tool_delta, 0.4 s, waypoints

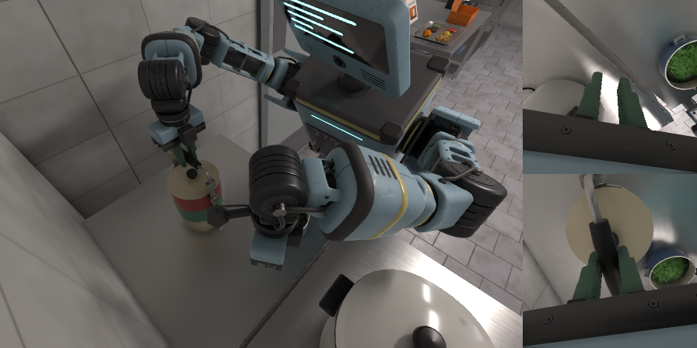R -184 459 453, 0 100 -1, 68 0 73, 21. L 17 460 204, 0 100 -1, 21 1 98, 20. Base. Camera 713, 0 75 66, 100 0 0

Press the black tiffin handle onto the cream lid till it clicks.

R500500518500500500479 L500500500 B500500500
